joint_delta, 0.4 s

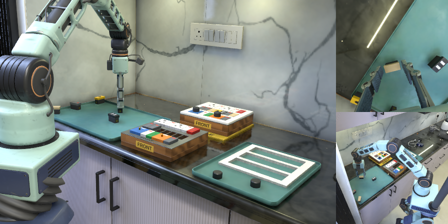R joints 7 46 6 73 -5 61 -110, 633 -38 49, 0 0 -100, -94 -34 0, 56. Torso joints 334. Base. Camera -719 -489 421, 94 18 -28, 19 -98 3

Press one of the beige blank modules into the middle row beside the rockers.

R500499500501500499500480
